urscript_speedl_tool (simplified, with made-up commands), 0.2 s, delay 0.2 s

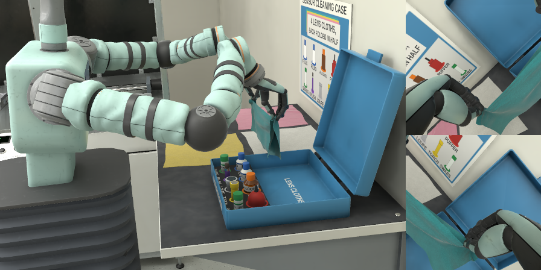R 158 399 1207, 3 100 1, 98 -3 17, 0, tips 16 40 102, 19 48 106, 7 45 105. L 124 399 1394, 3 100 1, -98 3 -18, 0, tips 11 -39 102, 18 -40 103, 7 -44 104. Base. Camera 591, -2 34 94, 100 7 0

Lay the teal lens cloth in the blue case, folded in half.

right: speedl(in_tool([-0.001, -0.002, -0.001, 0.00, 0.00, 0.00]), a=5)
right: rq_move(255)
right: set_thumb([0.000, 0.000, 0.000])
right: set_index([0.000, 0.000, 0.000])
right: set_middle([0.000, 0.000, 0.000])
left: speedl(in_tool([0.001, 0.002, -0.001, 0.00, 0.00, 0.00]), a=5)
left: rq_move(255)
left: set_thumb([0.000, 0.000, 0.000])
left: set_index([0.000, 0.000, 0.000])
left: set_middle([0.000, 0.000, 0.000])
set_base([0.013, -0.190, -0.13])
